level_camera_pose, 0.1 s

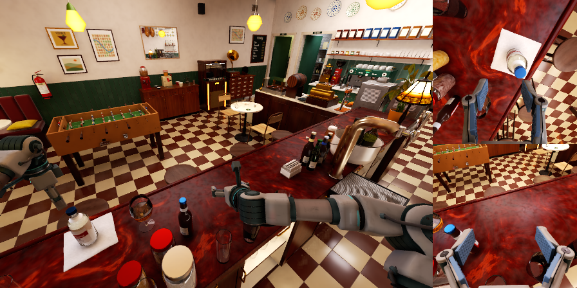R 41 461 467, -23 50 83, 96 1 26, 96. L -551 474 410, 0 100 -1, -81 0 59, 57. Base. Camera 776, 0 51 86, 100 0 0
R510615367477550583596501526096 L362618353500600499419500559057 B500500500

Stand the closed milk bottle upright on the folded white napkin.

done
